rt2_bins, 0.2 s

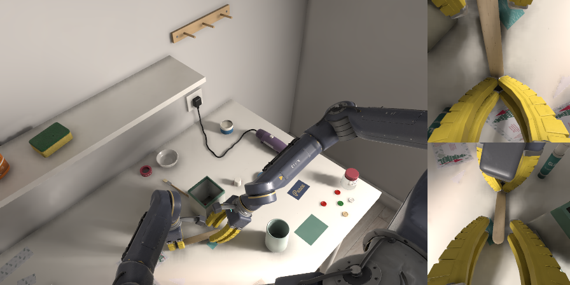R 509 203 29, 29 60 -74, 90 -43 0, 37. L 564 315 4, 0 0 -100, -90 43 0, 0. Camera 30 485 1068, 57 -38 -73, -61 -79 -6

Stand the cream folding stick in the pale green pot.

0 130 128 126 128 128 128 212 128 128 128 128 128 128 255
